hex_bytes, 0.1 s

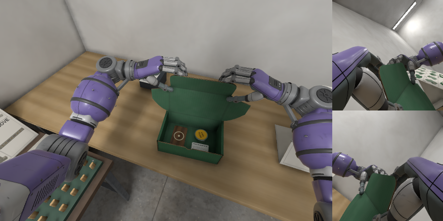R 189 320 357, -74 55 39, -56 -82 11, 60, tips 18 10 125, 20 86 125, 4 84 125, -12 85 122. L 33 321 396, 83 55 -1, -54 82 17, 60, tips 18 -11 125, 20 -86 125, 4 -84 125, -13 -85 121. Base. Camera 571, 0 76 65, 100 0 0

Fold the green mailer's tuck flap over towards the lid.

8427DE80D7F577974E5F080080080080080080080080080080080080083F82380C81777B8B05FB800800800800800800800800800800800800800800800
